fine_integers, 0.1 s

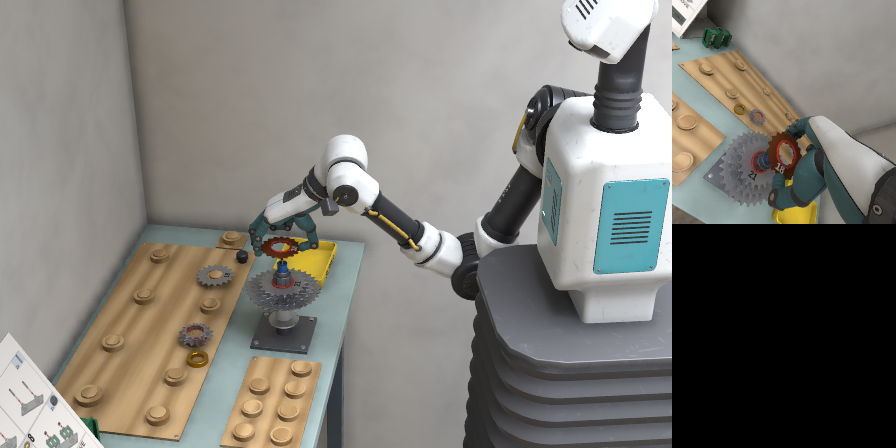R 468 -296 188, 0 -11 -99, 99 -14 2, 65, tips 16 16 107, 21 97 125, 4 95 125, -10 40 66, -21 39 60. Base. Camera 495 1291 1208, -6 -85 -52, -100 7 0
46825,-29596,18798,23084,19945,-1104,6492,1625,1591,10717,2091,9686,12451,430,9481,12539,-989,4002,6645,-2117,3898,5997,0,0,0

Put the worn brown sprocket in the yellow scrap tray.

46465,-31447,18934,23706,19251,-1150,6347,1580,1640,10722,2072,9487,12482,435,9463,12539,-991,4003,6649,-2087,3901,6006,4,13,1
